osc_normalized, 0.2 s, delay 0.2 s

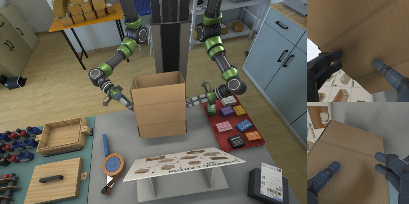R 418 -199 952, 20 60 -77, -70 -47 -54, 61, tips 0 -40 146, 12 37 147, -12 38 146. L 407 97 968, 36 -93 -7, -45 -10 -89, 55, tips 0 37 145, 12 -35 146, -12 -36 147. Base. Camera 877 29 1611, -60 -14 -79, -9 99 -11

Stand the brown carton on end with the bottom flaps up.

[0.007, 0.006, -0.081, 0.000, 0.000, 0.000, -0.10, 0.000, 0.000, 0.000, 0.000, 0.000, 0.000, 0.000, 0.000, 0.000, 0.001, 0.014, -0.082, -0.021, 0.148, 0.003, 0.05, 0.000, 0.000, 0.000, 0.000, 0.000, 0.000, 0.000, 0.000, 0.000, 0.000, 0.000, 0.000]
